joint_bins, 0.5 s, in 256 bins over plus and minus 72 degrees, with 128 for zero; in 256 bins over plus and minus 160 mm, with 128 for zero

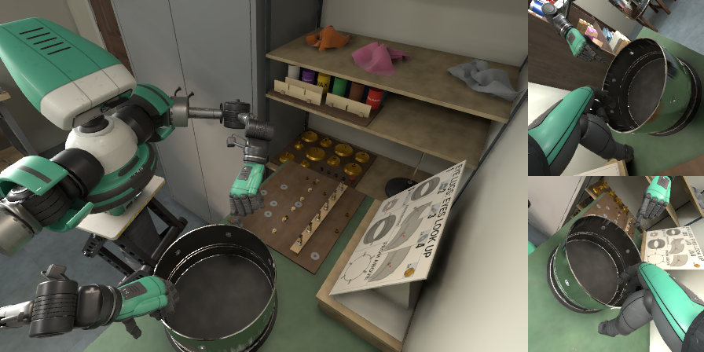R joints 104 94 -86 117 117 -73 -48, 382 -325 222, 13 -6 -99, 38 93 -1, 52, tips 15 0 125, 15 91 125, 6 44 75, -10 40 66, -22 39 60. L joints 81 31 -61 96 99 -72 -53, 476 -27 238, 33 -17 -93, 31 95 -6, 52, tips 15 -1 125, 15 -92 125, 6 -44 75, -10 -40 66, -22 -39 60. Torso joints 344. Base. Camera 668 -486 833, -24 70 -68, 95 32 0

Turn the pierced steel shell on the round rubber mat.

128 128 128 129 128 128 127 55 129 143 114 129 113 118 128 128 128 128 128 128 128 128 128 136 110 124 99 137 109 123 59 128 116 128 128 144 128 128 128 128 128 128 128 128 128 128 128 128 128 128
